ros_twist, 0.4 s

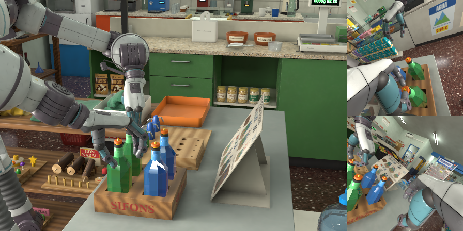R 481 -446 255, 30 10 -95, 89 32 32, 49, tips 22 23 153, 30 93 154, 6 93 154. L 488 -136 216, -6 14 -99, -21 97 15, 7, tips 24 -37 134, 26 -75 136, 9 -55 79. Camera 538 -1571 743, 6 95 -32, 100 -6 1

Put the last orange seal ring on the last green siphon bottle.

right_twist: {linear: {x: 0.000, y: 0.000, z: 0.000}, angular: {x: 0.00, y: 0.00, z: 0.00}}
right_gripper: {position: 0.050}
right_thumb: {thumb_x: 0.000, thumb_y: 0.000, thumb_z: 0.000}
right_index: {index_x: 0.000, index_y: 0.000, index_z: 0.000}
right_middle: {middle_x: 0.000, middle_y: 0.000, middle_z: 0.000}
left_twist: {linear: {x: 0.000, y: 0.000, z: 0.000}, angular: {x: 0.00, y: 0.00, z: 0.00}}
left_gripper: {position: 0.011}
left_thumb: {thumb_x: 0.000, thumb_y: 0.011, thumb_z: 0.002}
left_index: {index_x: 0.000, index_y: -0.014, index_z: 0.003}
left_middle: {middle_x: 0.000, middle_y: 0.000, middle_z: 0.003}
